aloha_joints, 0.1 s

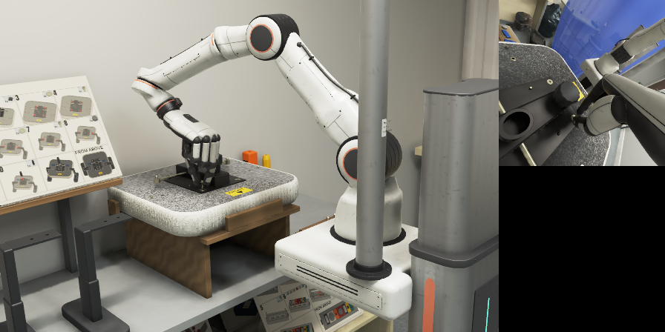R joints -15 36 78 -52 135 118, 536 108 288, -9 7 -99, -91 -41 5, 0, tips 22 52 177, 23 79 179, 9 63 94, -15 59 84, -31 57 76. Torso joints 542. Base. Camera -692 1026 748, 72 -64 -27, -67 -74 -3
[-0.260, 0.634, 1.353, -0.908, 2.364, 2.059, 0.00, 0.022, 0.052, 0.177, 0.023, 0.079, 0.179, 0.009, 0.063, 0.094, -0.015, 0.059, 0.084, -0.031, 0.057, 0.076, 0.542, 0.000, 0.000, 0.000]

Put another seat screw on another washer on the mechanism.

[-0.260, 0.636, 1.355, -0.903, 2.357, 2.064, 0.00, 0.022, 0.057, 0.175, 0.024, 0.074, 0.177, 0.009, 0.063, 0.094, -0.014, 0.059, 0.084, -0.030, 0.057, 0.076, 0.542, 0.000, 0.000, 0.000]
